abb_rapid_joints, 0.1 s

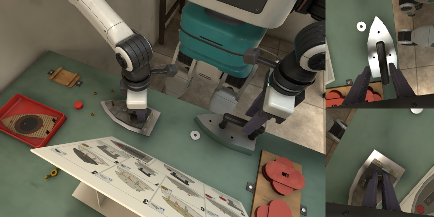R joints 99 25 -109 102 -85 74 -48, 430 -81 36, 0 0 -100, 84 54 0, 10. L joints 103 59 -96 133 -81 89 -8, 325 210 120, 0 -1 -100, -99 -13 0, 46. Torso joints 316. Base. Camera 666 118 580, -46 -24 -86, -52 85 4
T_ROB_R: MoveAbsJ [98.6,25.1,-108.7,102.2,-85.4,73.7,-47.6], vmax, fine, tool0;
T_ROB_R: g_MoveTo 9.7;
T_ROB_L: MoveAbsJ [103.4,58.5,-96.1,133.1,-81.2,88.8,-8.1], vmax, fine, tool0;
T_ROB_L: g_MoveTo 45.8;
Set_torso [316.2];
Set_base [0.0,0.0,0.0];

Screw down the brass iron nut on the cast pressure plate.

T_ROB_R: MoveAbsJ [98.7,25.1,-108.8,102.2,-85.3,73.6,-29.4], vmax, fine, tool0;
T_ROB_R: g_MoveTo 6.7;
